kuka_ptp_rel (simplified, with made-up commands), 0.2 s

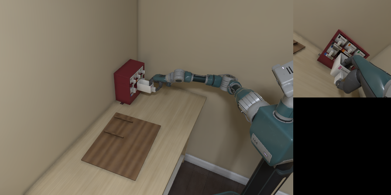R joints -44 64 53 94 42 -45 37, 413 -692 133, 27 -23 -93, 69 -63 35, 27, tips 14 22 124, 24 64 125, 6 64 125, -10 43 55, -22 42 50. Torso joints 706. Base. Camera 777 494 1050, -20 -75 -63, -97 24 2

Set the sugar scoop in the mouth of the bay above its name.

PTP_REL {A1 0.55, A2 1.37, A3 -0.75, A4 -1.63, A5 0.71, A6 0.49, A7 -0.09}
GRIP(12.8)
